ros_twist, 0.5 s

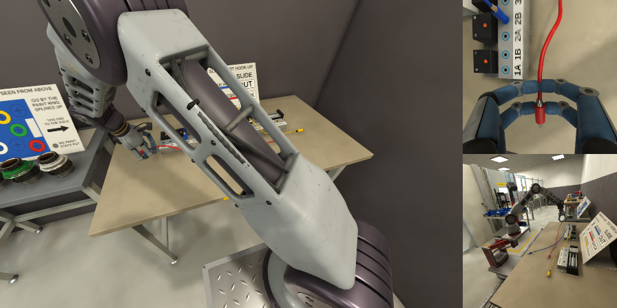R 825 348 76, 21 -28 -94, -98 -6 -21, 0, tips 18 -7 128, 18 6 129, -18 12 127, -18 -13 128. Base. Head -17 46. Camera 284 166 532, 67 -21 -72, -30 -95 0

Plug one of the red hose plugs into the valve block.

twist: {linear: {x: 0.033, y: -0.054, z: 0.039}, angular: {x: -0.59, y: -0.23, z: 0.34}}
gripper: {position: 0.000}
thumb: {thumb_x: 0.000, thumb_y: 0.000, thumb_z: 0.000}
index: {index_x: 0.000, index_y: 0.000, index_z: 0.000}
middle: {middle_x: 0.000, middle_y: 0.000, middle_z: 0.000}
ring: {ring_x: 0.000, ring_y: 0.000, ring_z: 0.000}
cmd_vel: {linear: {x: 0.000, y: 0.000}, angular: {z: 0.000}}
head: {pan: 0.00, tilt: 0.00}
